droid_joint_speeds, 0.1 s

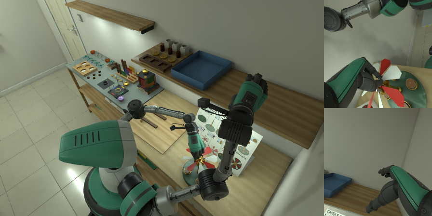R joints 122 33 -10 73 53 -100 21, 465 -302 711, 63 44 -64, 73 -5 68, 96, tips 15 -12 123, 21 106 124, 4 106 125, -13 107 122, -28 104 102. L joints 107 9 -89 77 136 -66 -70, 418 -170 200, 3 -22 -98, 63 77 -15, 0, tips 16 -37 125, 17 -51 125, 6 -44 67, -10 -42 59, -22 -41 53. Torso joints 227. Base. Camera -23 -514 1133, 43 58 -70, 75 -66 -9

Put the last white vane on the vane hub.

[0.00, 0.00, 0.00, 0.00, 0.00, 0.00, 0.00, 0.00, 0.000, 0.000, 0.000, 0.000, 0.000, 0.000, 0.000, 0.000, 0.000, 0.000, 0.000, 0.000, 0.000, 0.000, 0.000, -0.02, 0.01, 0.00, 0.02, -0.01, 0.01, 0.00, 1.00, 0.000, 0.000, 0.000, 0.000, 0.000, 0.000, 0.000, 0.000, 0.000, 0.001, 0.002, 0.010, 0.007, 0.000, 0.011, 0.000, 0.000, 0.000, 0.00]
